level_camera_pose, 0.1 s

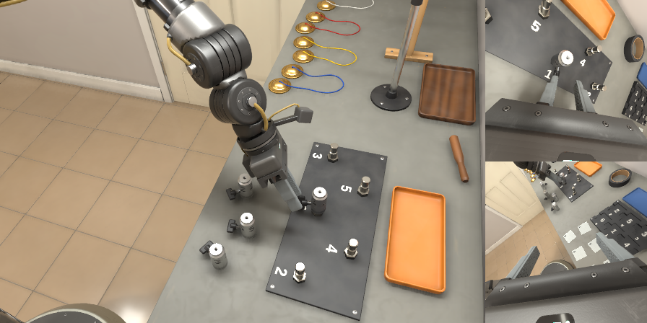R -250 400 -33, 38 64 67, 76 19 -62, 110. L 42 588 399, 42 84 -34, -6 -34 -94, 32. Camera 658, -7 77 64, 100 9 0
R438600242538564567576519438110 L511647350542584466494466406032

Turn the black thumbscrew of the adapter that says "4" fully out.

L512647349542588478494479402032
